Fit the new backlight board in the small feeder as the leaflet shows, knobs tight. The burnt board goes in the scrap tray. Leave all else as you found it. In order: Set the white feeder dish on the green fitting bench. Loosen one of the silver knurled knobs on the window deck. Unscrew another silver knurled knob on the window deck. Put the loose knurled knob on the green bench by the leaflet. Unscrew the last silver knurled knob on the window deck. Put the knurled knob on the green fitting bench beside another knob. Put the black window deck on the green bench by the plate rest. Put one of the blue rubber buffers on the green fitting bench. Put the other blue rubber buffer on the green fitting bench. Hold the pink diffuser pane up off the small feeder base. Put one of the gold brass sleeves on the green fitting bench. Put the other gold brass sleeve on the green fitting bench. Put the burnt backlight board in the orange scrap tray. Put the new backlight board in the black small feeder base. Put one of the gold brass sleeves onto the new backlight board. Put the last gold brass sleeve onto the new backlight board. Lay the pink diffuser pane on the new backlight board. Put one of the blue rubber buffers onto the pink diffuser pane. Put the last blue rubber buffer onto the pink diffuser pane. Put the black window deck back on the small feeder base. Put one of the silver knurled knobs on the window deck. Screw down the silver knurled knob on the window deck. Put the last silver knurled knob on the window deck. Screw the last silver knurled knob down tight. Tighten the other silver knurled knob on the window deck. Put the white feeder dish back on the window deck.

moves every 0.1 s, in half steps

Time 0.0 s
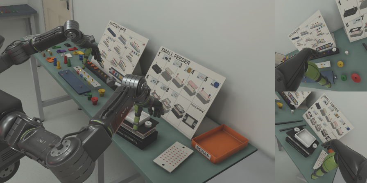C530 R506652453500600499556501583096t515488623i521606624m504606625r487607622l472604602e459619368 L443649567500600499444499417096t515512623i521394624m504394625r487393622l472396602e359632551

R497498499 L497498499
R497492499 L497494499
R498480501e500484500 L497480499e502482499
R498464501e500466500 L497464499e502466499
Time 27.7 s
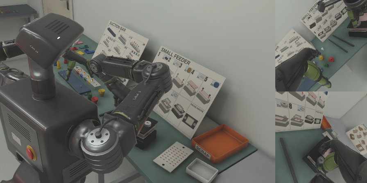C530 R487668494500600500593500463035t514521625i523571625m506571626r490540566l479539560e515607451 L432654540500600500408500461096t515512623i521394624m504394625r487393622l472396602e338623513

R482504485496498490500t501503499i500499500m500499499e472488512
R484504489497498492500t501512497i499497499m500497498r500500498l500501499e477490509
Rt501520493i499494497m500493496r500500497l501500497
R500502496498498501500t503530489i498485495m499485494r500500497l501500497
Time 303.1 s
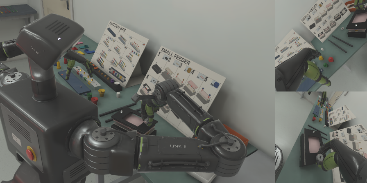C530 R511665472500600500469500595021t516527624i523562626m506564625r490543556l478541551e556626383 L432652539500600500408500462096t515509624i521397625m504398625r488397622l472398604e338624513

R501508497
R501508497
hold
hold
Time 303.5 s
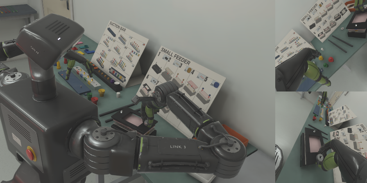C530 R511667472500600500469500595021t516528624i523563626m506564625r490543556l478541551e556627383 L432652539500600500408500462096t515509624i521397625m504398625r488397622l472398604e338624513

Rt500510498i499494498
hold
R501498497500502500500t499509498m501496499
R502502499500520500500
R502504499500540500500
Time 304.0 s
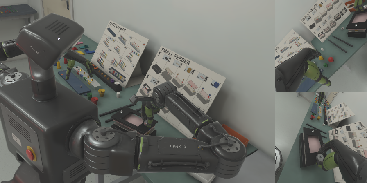C530 R511667472500600500479500598021t515527625i523562625m507564625r490543556l478541551e556627383 L432652539500600500408500462096t515509624i521397625m504398625r488397622l472398604e338624513

R502504499500566500500
R502506499498586501500t501511497m500495498
R503506501498598501500t502513497i499494498m499494498
R504504500500606500500
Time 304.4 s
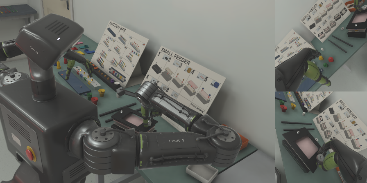C530 R511667472499600500541500591020t515527625i523562625m506564625r490543556l478541551e555626392 L431652539500600500408500461096t515509624i521397625m504398625r488397622l472398604e338624513

R504504500499610498500
R503504501497612499500m500495499e466458620
R503504498497612499500e455418610
R503504498497612499500e447402594
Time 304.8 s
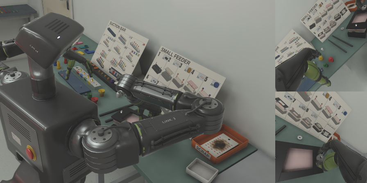C530 R511668473500600501594500533020t514527625i523561625m506563625r490543556l478541551e549617415 L432652539500600500408500462096t515509624i521397625m504398625r488397622l472398604e338623513

R503504498497610499500e441402576
R504504495497610499500e434408564
R504504495497612499500e430416555
R504504495498612501500e436430542
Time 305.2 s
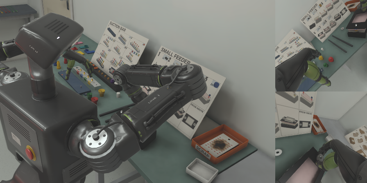C530 R512667472501600500589499454020t514527625i523561625m506563625r490543556l478541551e536597428 L431652539500600500408500461096t515509624i521397625m504398625r488397622l472398604e338623513

R502502496500580500500e455454526
R502502496500536500500
hold
hold
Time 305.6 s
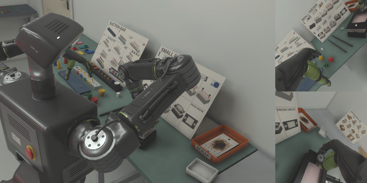C530 R512667472501600500574499433021t514527625i523561625m506563625r490543556l478541551e530591431 L432652539500600500408500462096t515509624i521397625m504398625r488397622l472398604e338623513

R498500497500486500500t503512497i499496499
R495498496500468500500t501506499i500498500m500498500
R497498495501434502500t499499500i500501500m500501500
R498500497501404502500t498497500i500502500m500503500e517480463
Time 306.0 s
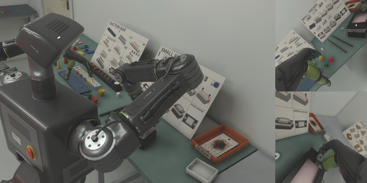C530 R512667472500600500593500463023t515526625i524563625m506564625r490543556l478541551e531590429 L432652539500600500408500462096t515509624i521397625m504398625r488397622l472398604e338623513

R500500496500390500500t498495500i500504500m500505500
R501498497499388498500t499495500i500506500m500506500r500499502l500499502
R501498497500386500500t500498500i500506500r500500504l500499503e542494420
R501498497500386500500r500499503l501497504
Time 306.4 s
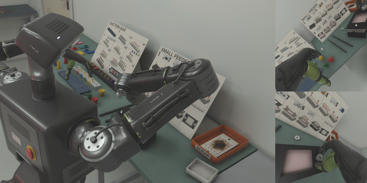C530 R512667472500600499589500545034t514522625i524570625m506571625r490542559l478540554e539587416 L432652539500600500408500462096t515509624i521397625m504398625r488397622l472398604e338623513

R501498497502388499500r500498506l501499505
R501498497503390501500t501501500e548530388
R501498497501398502500r500499504l500501503
R502496499501408502500r500500502l500500502e520518417
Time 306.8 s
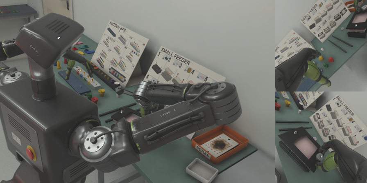C530 R511668472500600499532501595034t515522625i524571625m506571625r490540564l479540558e548592394 L432652539500600500408500462096t515509624i521397625m504398625r488397622l472398604e338623513

R502498499501418502500r500500502e507506439
R502498499501428502500
R503496501501434502500
R503496501503438501500e515534482
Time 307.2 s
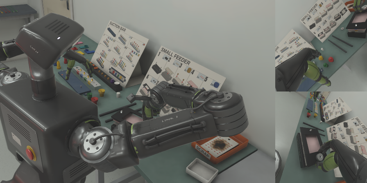C530 R511667472500600499479501598034t515523625i524571625m506571625r490540566l478539559e550594384 L432652539500600500408500461096t515509624i521397625m504398625r488397622l472398604e338623513

R502498499503438501500
R503500498500436500500
R502498499500434500500
R499498498500428500500
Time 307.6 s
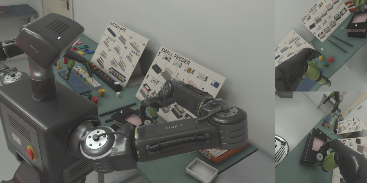C530 R512667472500600500437500577034t515523625i524571625m506571625r490540566l478539559e553604385 L432652539500600500408500462096t515509624i521397625m504398625r488397622l472398604e338623513

R499498498502416499500
R501498497502404499500e503540562
R502500499500396500500e494526581
R500500500500390500500
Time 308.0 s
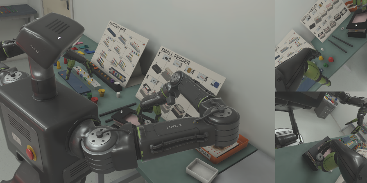C530 R512667472500600500401500517034t515523625i524571625m506571625r490540566l478539559e554612397 L432652539500600500408500461096t515509624i521397625m504398625r488397622l472398604e338623513

R499500498500386500500e477516599
R499500498500386500500e468506600
R499498498501386497500
R501498497501394497500e461496581
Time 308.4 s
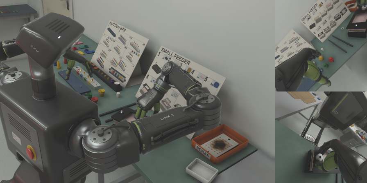C530 R511667472499600500422499438034t515523625i524571625m506571625r490540566l478539559e548615417 L432652539500600500408500462096t515509624i521397625m504398625r488397622l472398604e338623513

R501500497501434497500
R503500498501476497500
hold
R501498497499500498500
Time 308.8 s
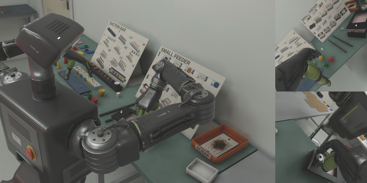C530 R512667472499600500436499424034t515523625i524571625m506571625r490540566l478539559e545614423 L432652539500600500408500462096t515509624i521397625m504398625r488397622l472398604e338623513

R499498498
Rt500507500i500495500m500495500
hold
R501498497500504500500t500506500i500495500m500495500
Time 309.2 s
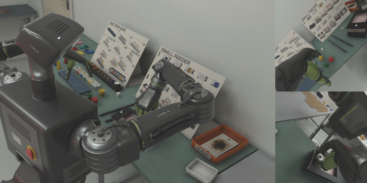C530 R512667472500600499435499424025t515527625i524567626m506567625r490540566l478539559e544614423 L432652539500600500408500462096t515509624i521397625m504398625r488397622l472398604e338623513

R501498497500508500500t500504499i500499500m500499500
R501498497500512500500t501515495i499494498m500494497r500500498l501500499
R501498497502530499500t503526490i498488496m500489495r500500497l501500497
R500498496500552500500t504527490i498487496m500488495e519498462
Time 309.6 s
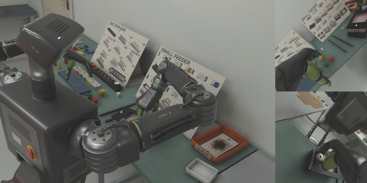C530 R512667472500600500423500436021t514530624i523565625m506565625r490540564l479539557e546615421 L432653539500600500408500462096t515509624i521397625m504398625r488397622l472398604e338623513

R500496496500572500500t504527489i498486496m499487495r500500497l501500497
R500496496500586500500t504528489r500500497e530498430
R500496496501592502500t504527489m499488495l500500498
R500496496501592502500t503525490i499487495m500489495r500500497l500500498e524490417
